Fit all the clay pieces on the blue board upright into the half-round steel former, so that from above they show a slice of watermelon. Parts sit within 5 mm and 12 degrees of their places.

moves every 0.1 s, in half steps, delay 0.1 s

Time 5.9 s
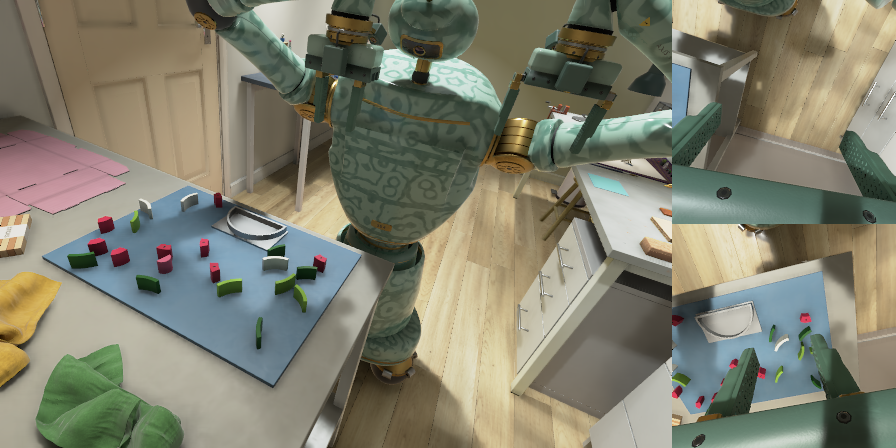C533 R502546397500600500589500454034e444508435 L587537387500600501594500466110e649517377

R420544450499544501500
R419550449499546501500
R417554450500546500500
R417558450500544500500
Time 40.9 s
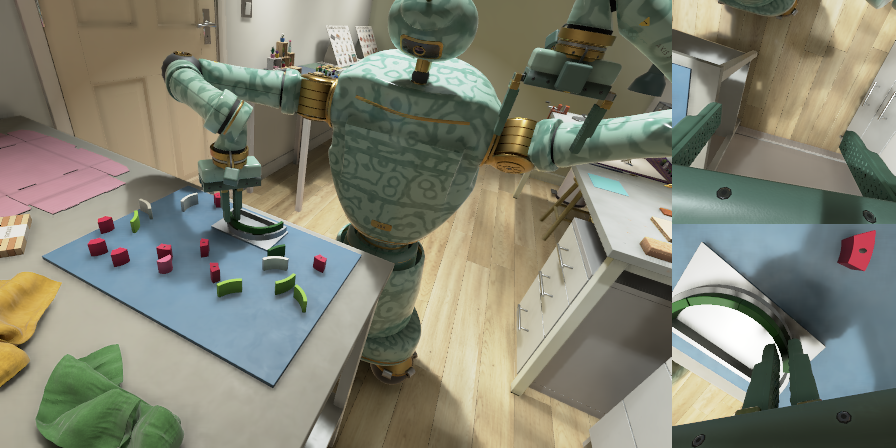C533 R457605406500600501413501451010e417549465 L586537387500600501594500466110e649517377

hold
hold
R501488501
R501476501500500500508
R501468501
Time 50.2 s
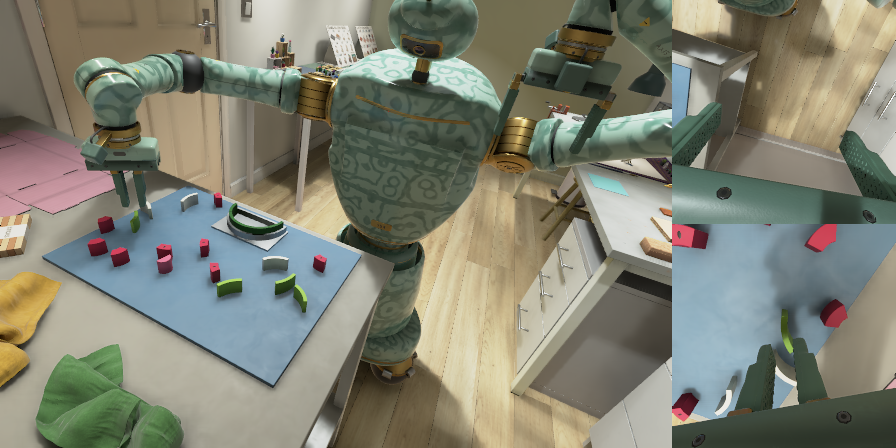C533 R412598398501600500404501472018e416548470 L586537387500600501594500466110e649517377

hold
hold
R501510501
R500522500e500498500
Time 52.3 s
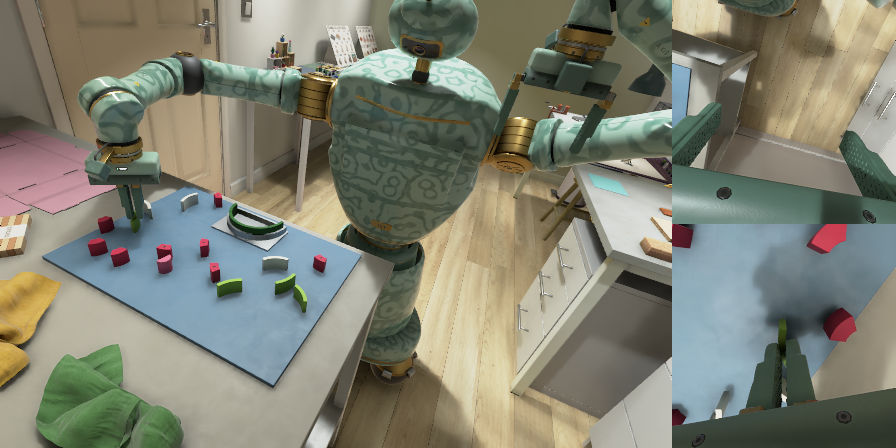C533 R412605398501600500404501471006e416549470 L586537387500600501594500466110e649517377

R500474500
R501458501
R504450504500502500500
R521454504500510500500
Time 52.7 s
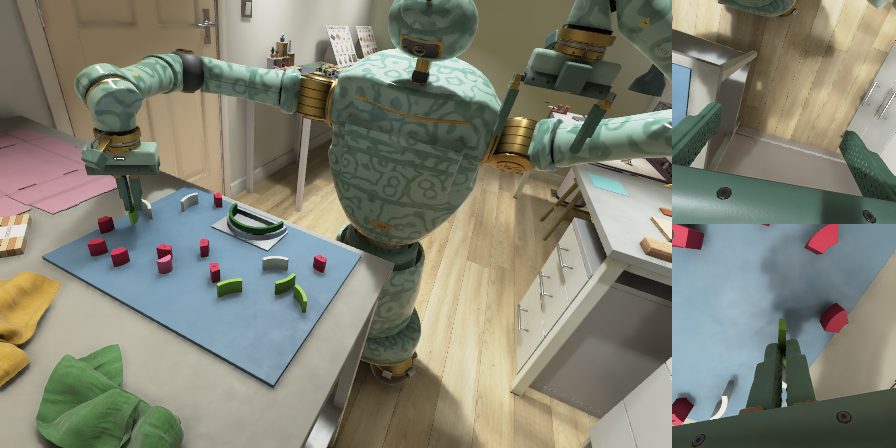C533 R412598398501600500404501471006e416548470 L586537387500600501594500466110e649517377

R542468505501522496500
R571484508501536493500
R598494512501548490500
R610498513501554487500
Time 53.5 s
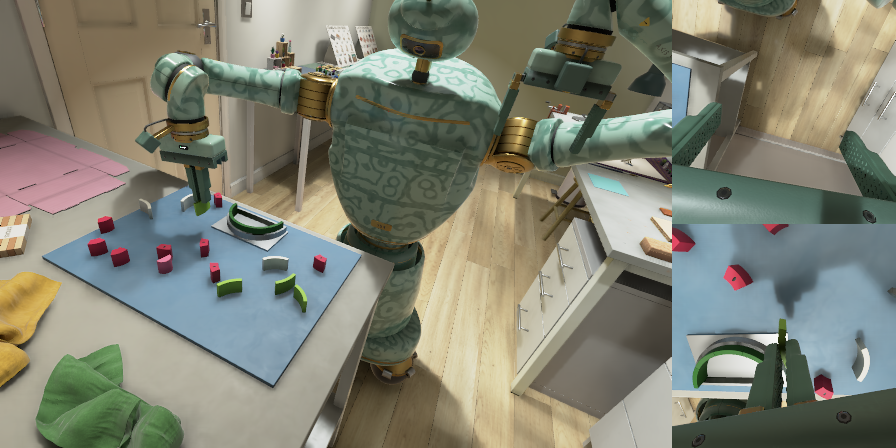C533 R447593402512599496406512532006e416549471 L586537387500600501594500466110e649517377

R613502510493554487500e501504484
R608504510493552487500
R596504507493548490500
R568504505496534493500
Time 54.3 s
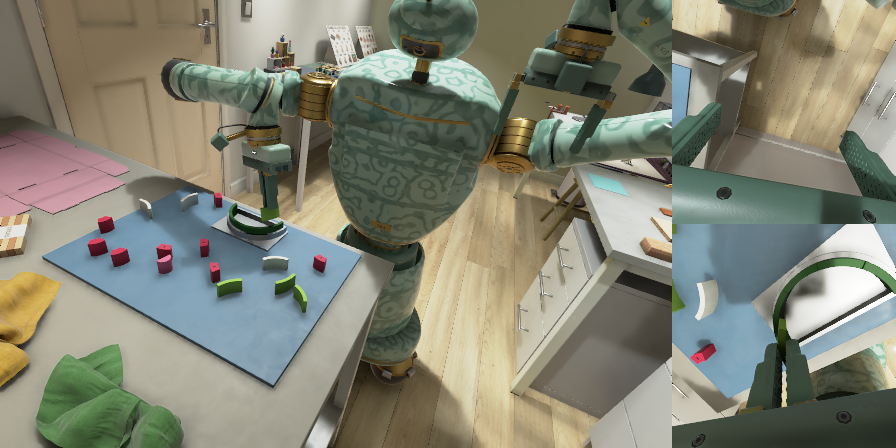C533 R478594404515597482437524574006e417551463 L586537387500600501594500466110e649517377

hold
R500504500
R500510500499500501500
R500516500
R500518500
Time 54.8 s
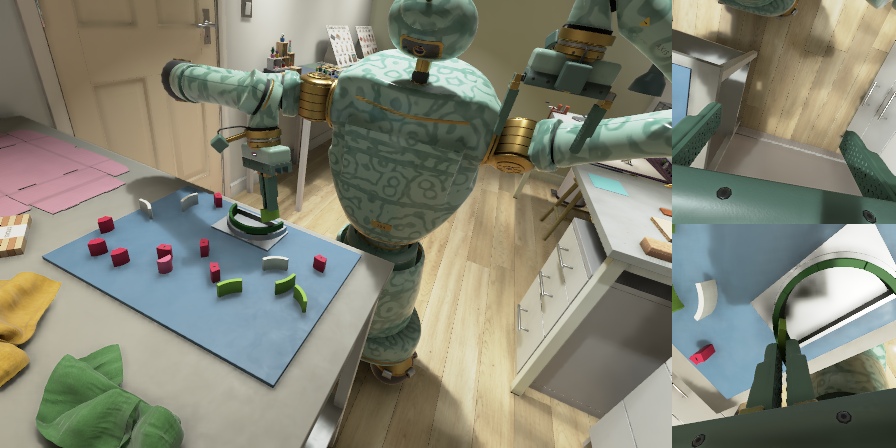C533 R478596404515597481437524574006e417552463 L586537387500600501594500466110e649517377

R503520500500498500500
R503522500501496501500
R504520501501494501500
R504516501499494501500
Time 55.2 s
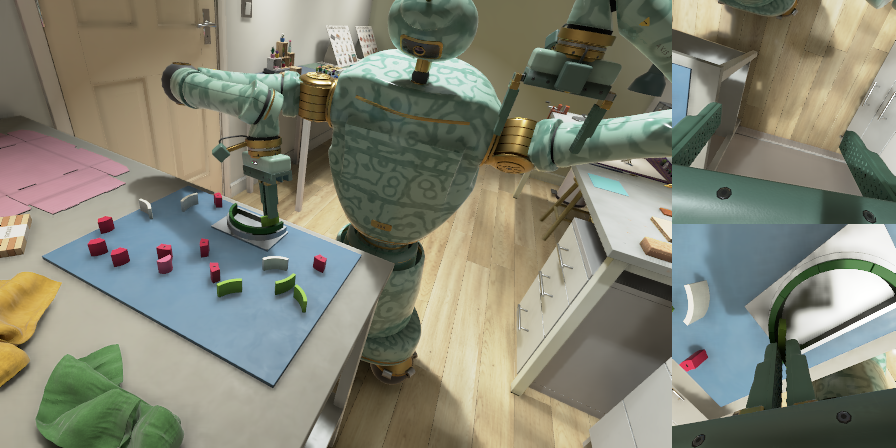C533 R478600404515597482436523573006e417554462 L586537387500600501594500466110e649517377

R501510501497496500500
R500506500500498500500
R500504500
R501504501500500500517
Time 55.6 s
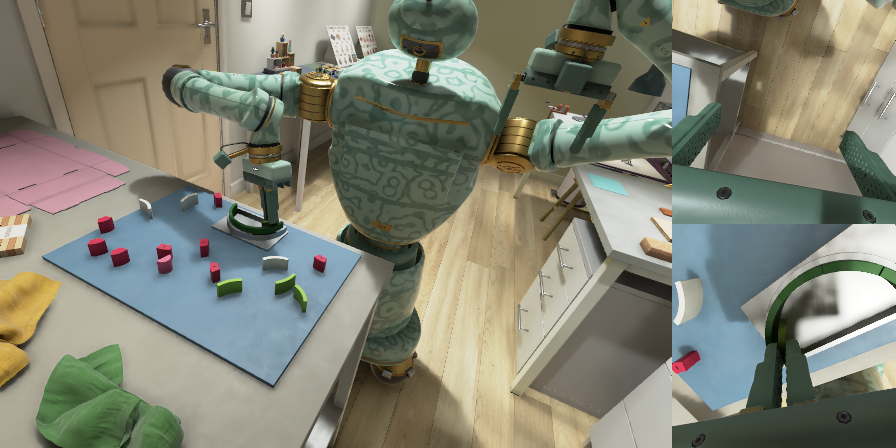C533 R478603404515597482433524571006e417555462 L586537387500600501594500466110e649517377

hold
hold
hold
hold
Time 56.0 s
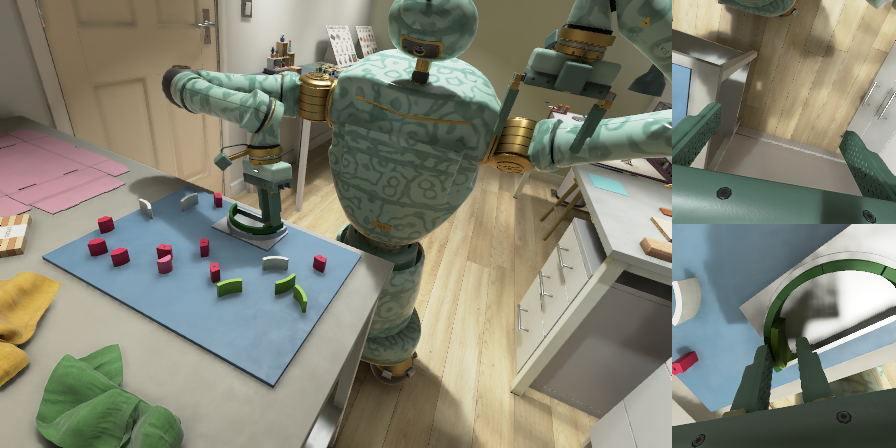C533 R478603404515597482433524571023e417555462 L586537387500600501594500466110e649517377

hold
R500488500501498499500
R500478500501498499495
R506470494500494500500
R510466484501484501500
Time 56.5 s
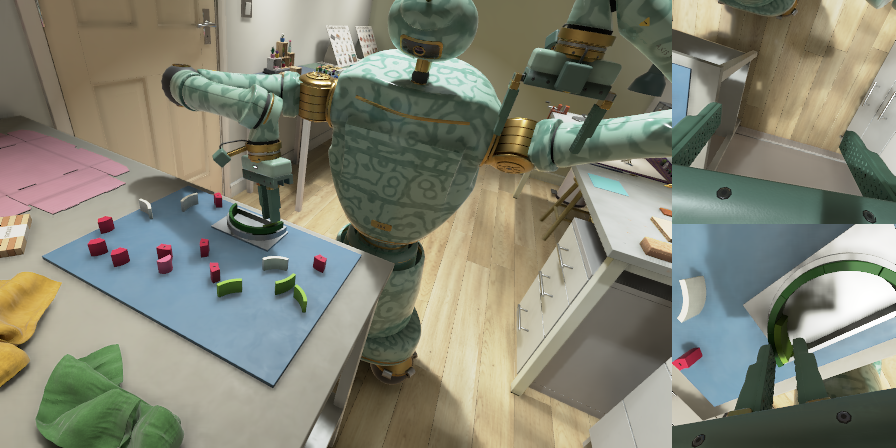C533 R478600404516597483432524570018e417554462 L586537387500600501594500466110e649517377

R519472460504466504500
R528486437506448508500
R535496425506438511500e539472395
R536498420506434511500
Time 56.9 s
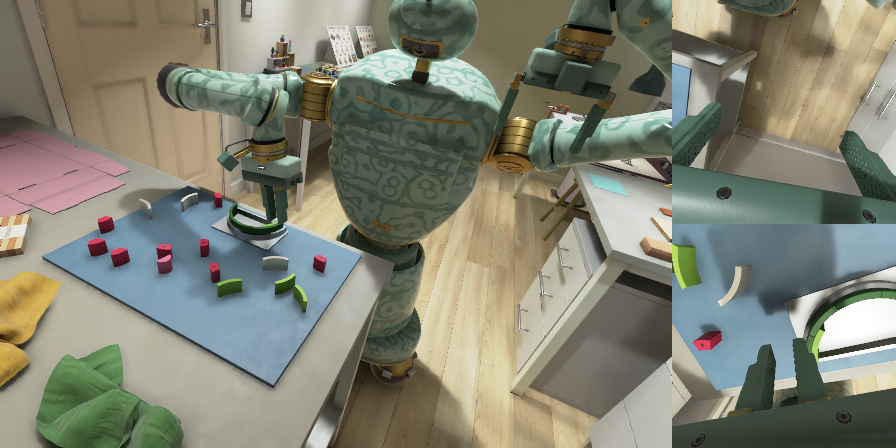C533 R483596394516598491414518547018e420551449 L586537387500600501594500466110e649517377

R535498419503432511500
R533500418500430511500
R534504416499430513500
R534506416496432513500
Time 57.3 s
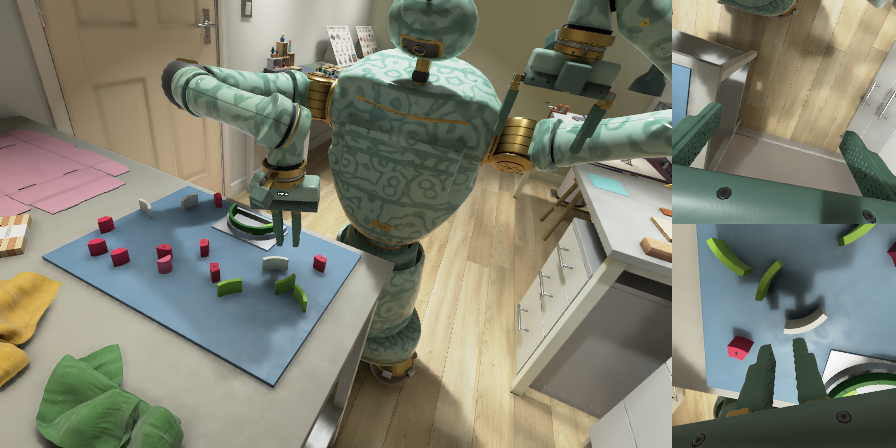C533 R491596374508600502401508492018e436543423 L586537387500600501594500466110e649517377

R533506418494434511500
R529508425494440511500
R521506447494458509500
R512504470496476504500
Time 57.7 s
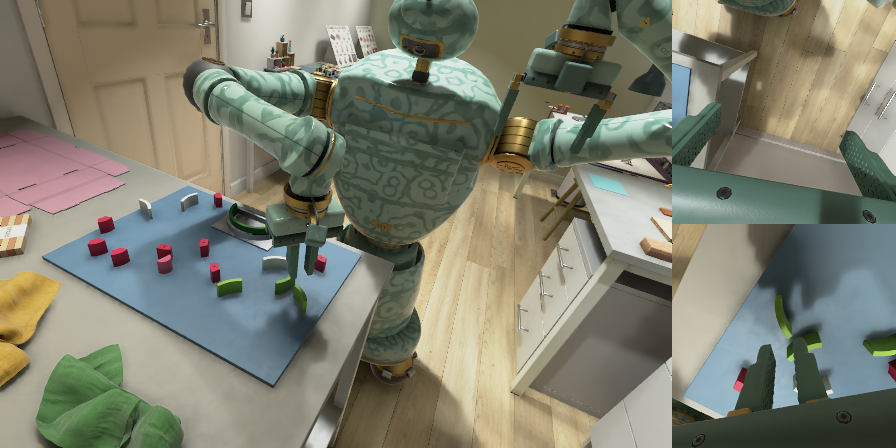C533 R497597359500600502411501454018e448540413 L586537387500600501594500466110e649517377

R503502489
hold
hold
hold
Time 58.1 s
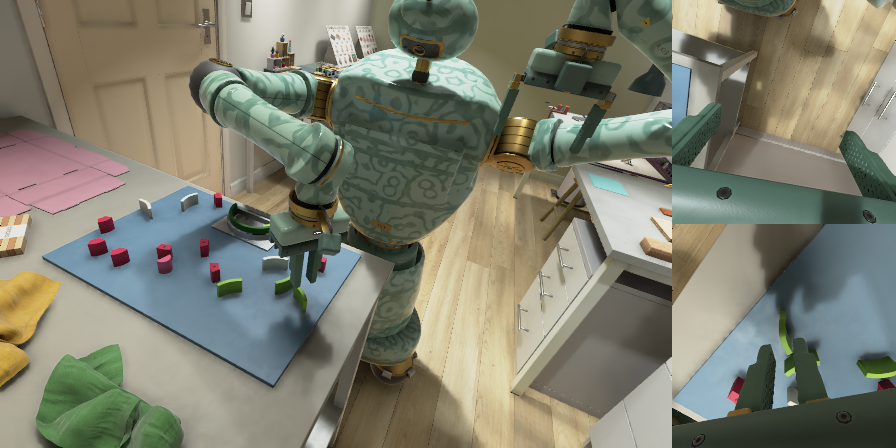C533 R498598356499600500414500449018e451539411 L586537387500600501594500466110e649517377

R500510500
R500522500
R501526501
R501522501
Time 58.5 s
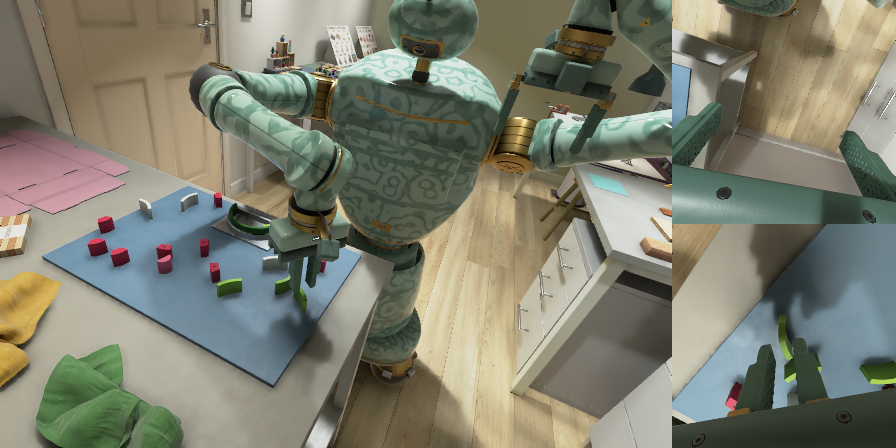C533 R498601356499600500414500449018e451541410 L586537387500600501594500466110e649517377

R500518503
R499512501
hold
hold
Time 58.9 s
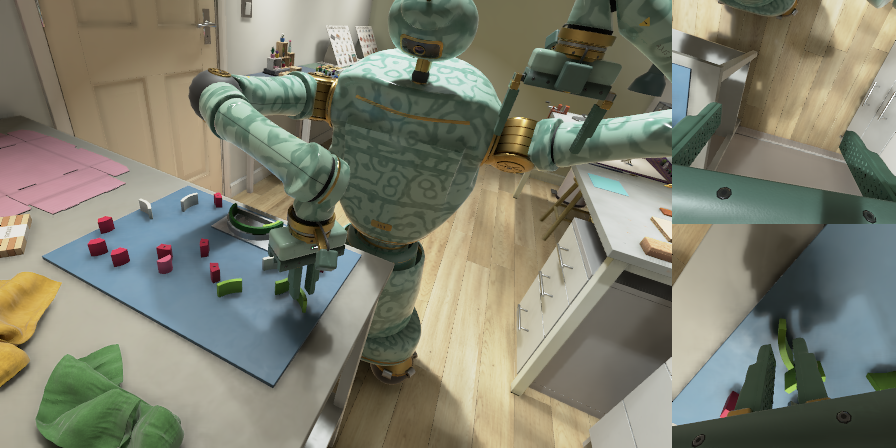C533 R498605356499600500414500449018e451543410 L586537387500600501594500466110e649517377

R501498501500500500489
hold
hold
hold
R500498500500500500497
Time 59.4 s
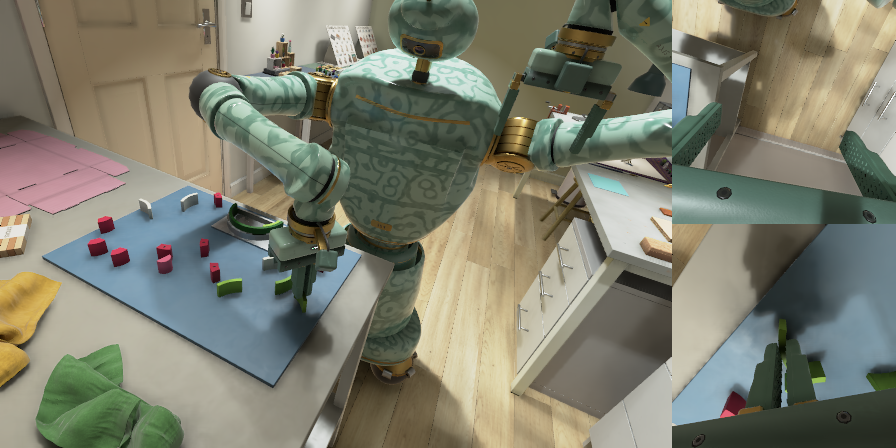C533 R498605356499600500414500449007e451544410 L586537387500600501594500466110e649517377

hold
hold
hold
R500488503
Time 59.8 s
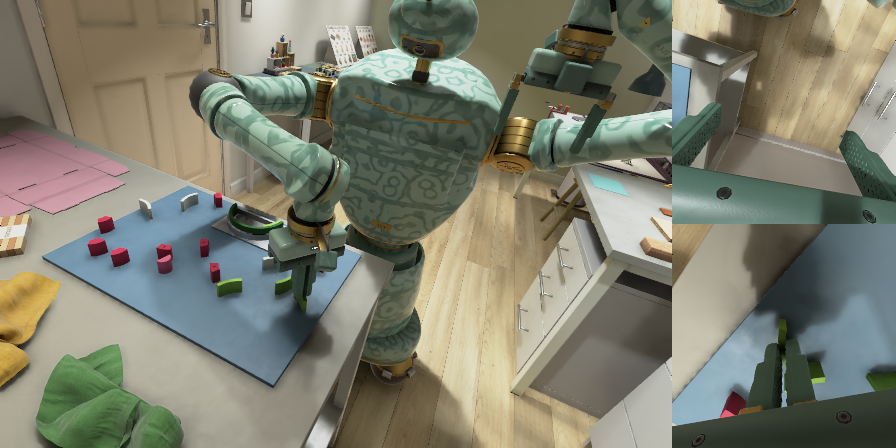C533 R498605356499600501414500449006e451543410 L586537387500600501594500466110e649517377

R500474503
R501458501
R500452503500502500500
R494456511501514499500
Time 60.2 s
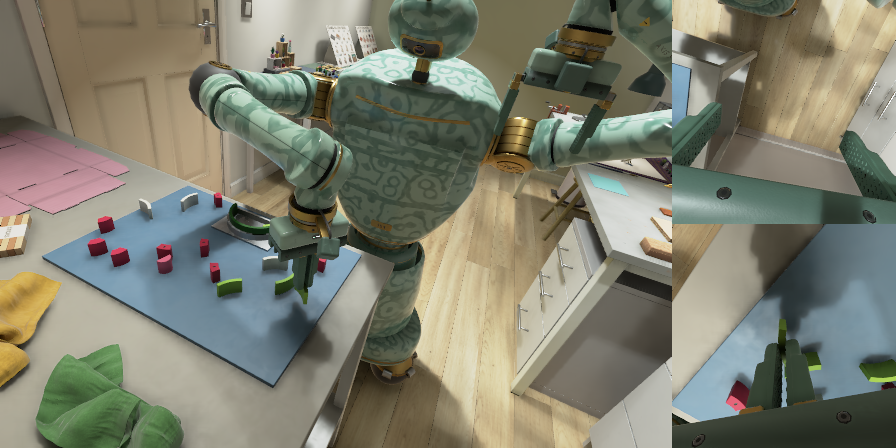C533 R498598356500600500414500449006e451541410 L586537387500600501594500466110e649517377

R486468523501530496500
R476482538500552494500
R471494553501568493500
R469500557503576491500
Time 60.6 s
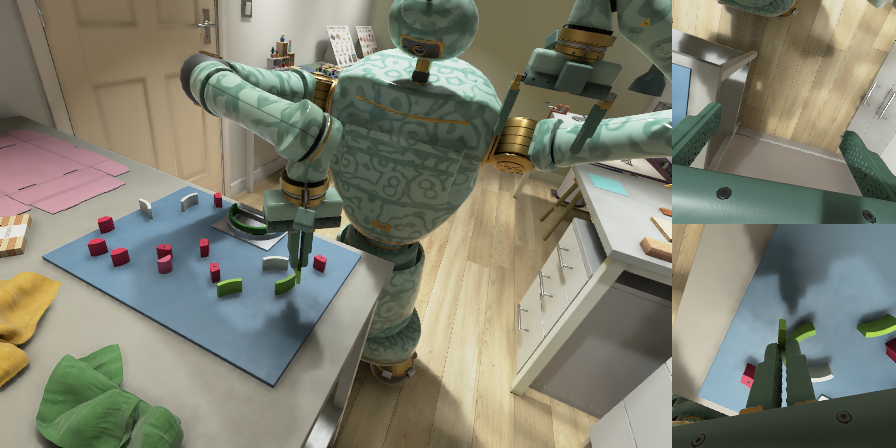C533 R494593363503600500403503476006e446538415 L586537387500600501594500466110e649517377

R467500557501580490500
R467500557500580492500
R465498556498580490500
R465498556497580492500
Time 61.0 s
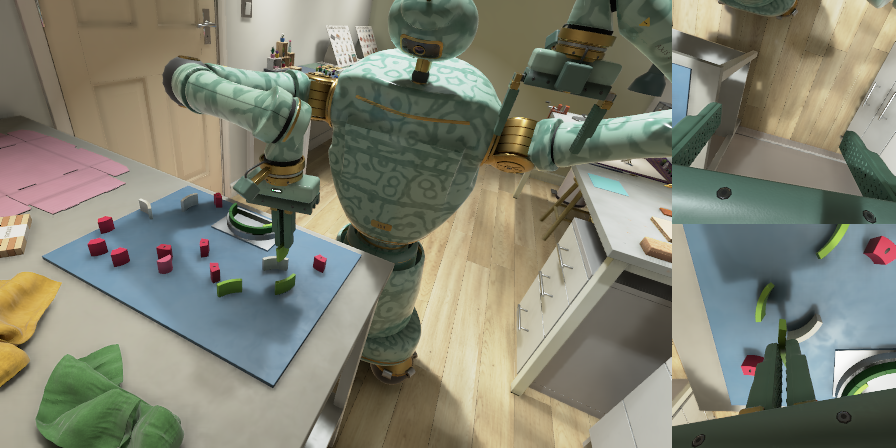C533 R487593375509600496406509534006e434543426 L586537387500600501594500466110e649517377

R465500556496582493500
R464500554496580493500
R464500554494580494500
R462500556493580496500
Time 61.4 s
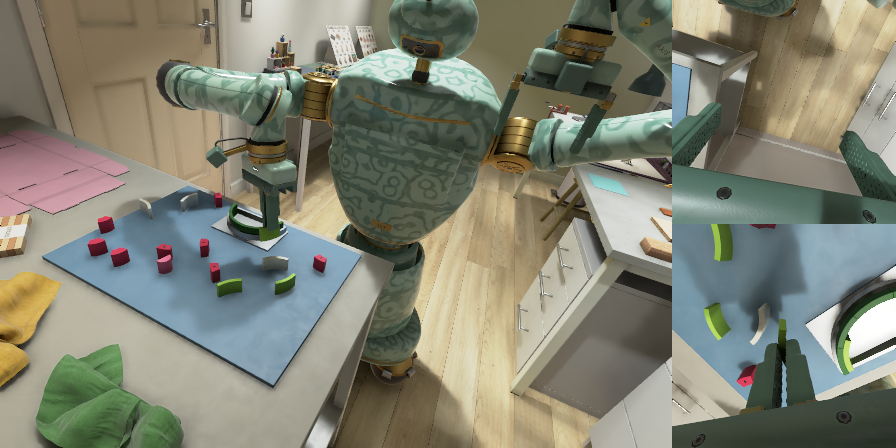C533 R479593387509599486443517581006e424548441 L586537387500600501594500466110e649517377

R464502554493578496500
R462504553494576497500
R467506548494570500500
R476504533494550500500
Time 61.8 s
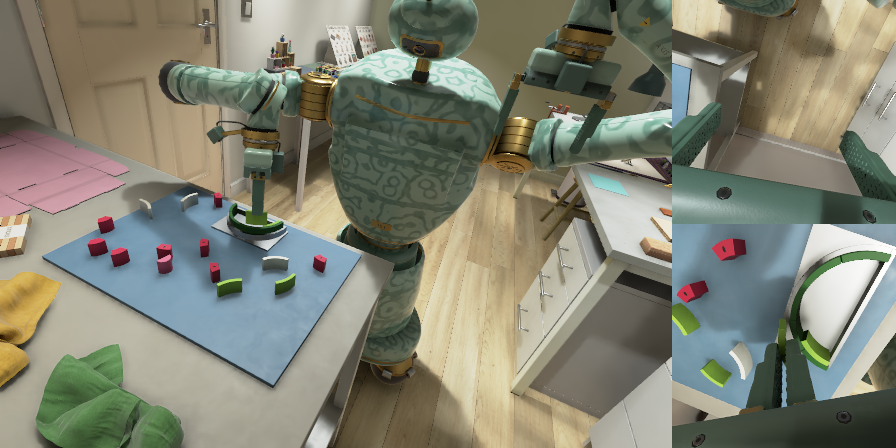C533 R471594398500597477497523597006e418551456 L586537387500600501594500466110e649517377

R486502520497528500500
R494500509500510500500
hold
hold
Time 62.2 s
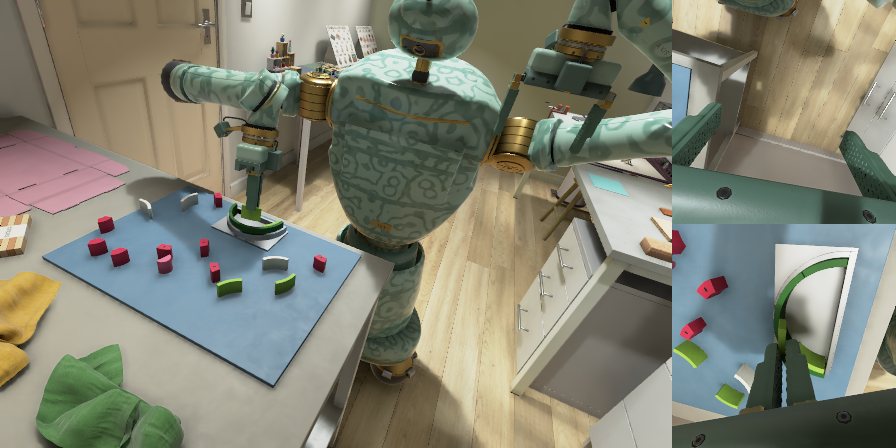C533 R469594402496597475515525596006e417552462 L586537387500600501594500466110e649517377

R500504500501500501500
R500510500
R501514501503500500500
R501518501
R503522500500496500500
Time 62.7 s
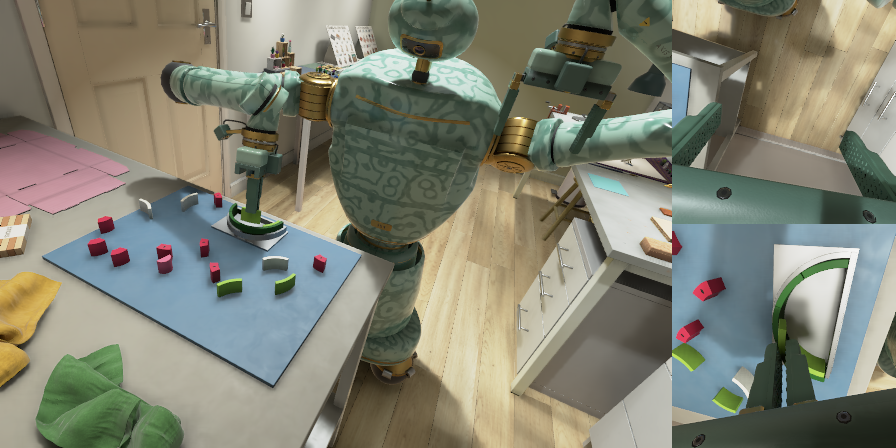C533 R469596402495597477515524596006e417553461 L586537387500600501594500466110e649517377

R504522499499490501500
R507518499500484500500
R507514499500482500500
R506510500500486500500
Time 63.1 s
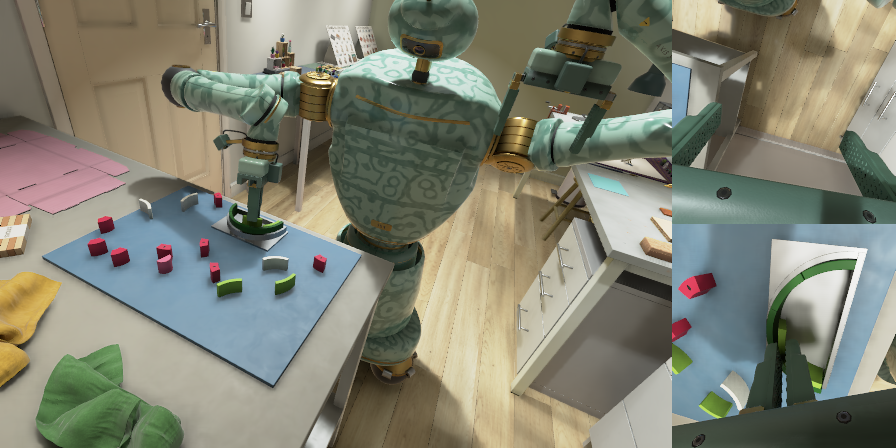C533 R470601401497597477506523597006e417555461 L586537387500600501594500466110e649517377

R503508500500492500500
hold
R500502500500500500517
hold
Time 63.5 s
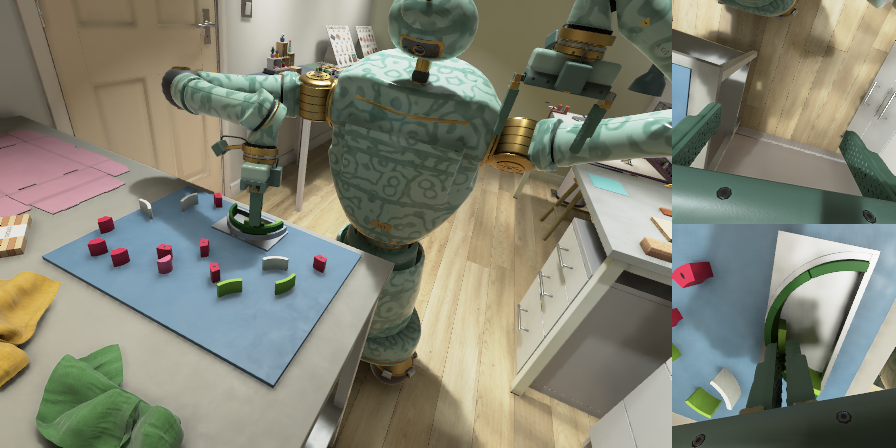C533 R470603401499597477501523597006e417556461 L586537387500600501594500466110e649517377

R501500501
hold
hold
hold
R500490500
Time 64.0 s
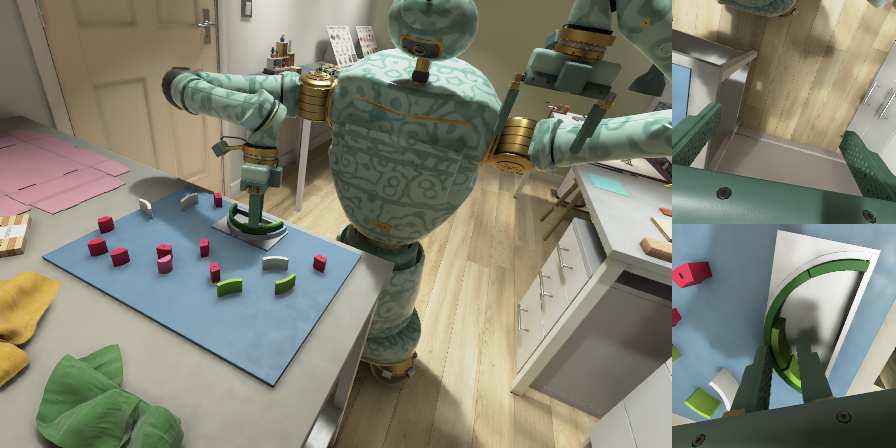C533 R470603401499597477501523597023e417556461 L586537387500600501594500466110e649517377

R501480499499498499495
R507470493501494499500
R515466479504486499500
R532474447510468501500
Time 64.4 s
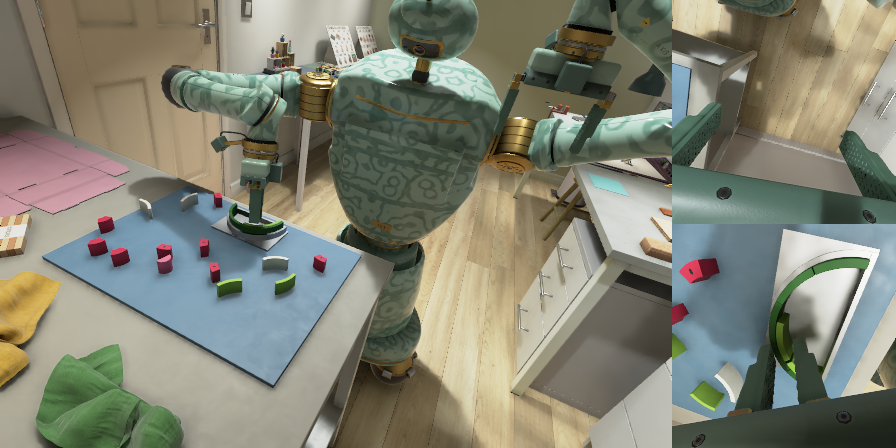C533 R471599400500597477500523597018e417554460 L586537387500600501594500466110e649517377

R549488419516452504500e534478388
R557498402517442505500
R558504398517438505500
R557506399516440507500
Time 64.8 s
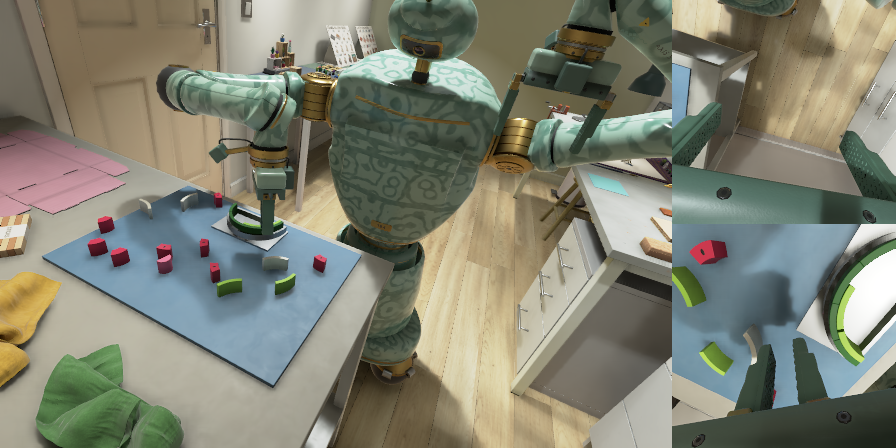C533 R480596384503599488468513594018e425550439 L586537387500600501594500466110e649517377

R553508406513444510500
R536506435509460508500
R519504466504478504500
R506500486
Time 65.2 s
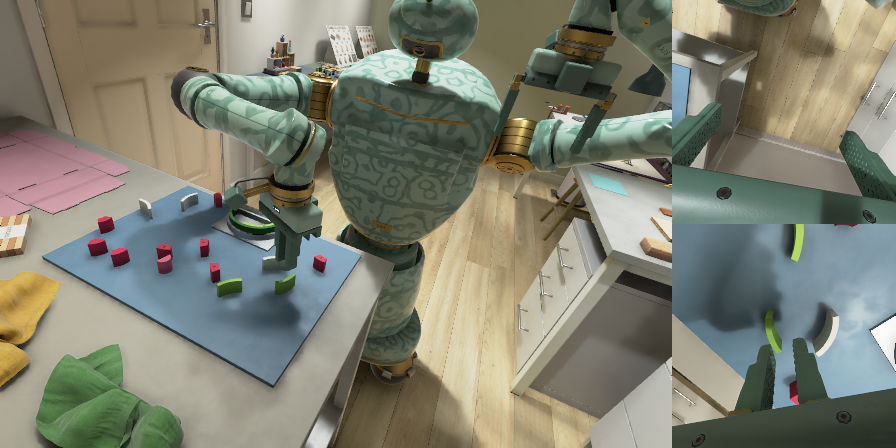C533 R490598365500600500434500575018e441545418 L587537386500600501594500466110e649517377

R501500496497498500500
hold
hold
R500510500
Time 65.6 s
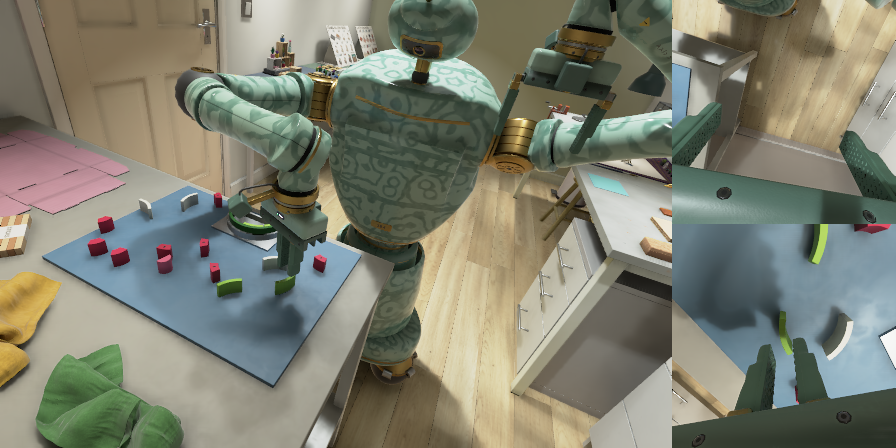C533 R491598363500600500431500573018e443545416 L586537387500600501594500466110e649517377

R501520501
R500524503
R499524501
R500518500
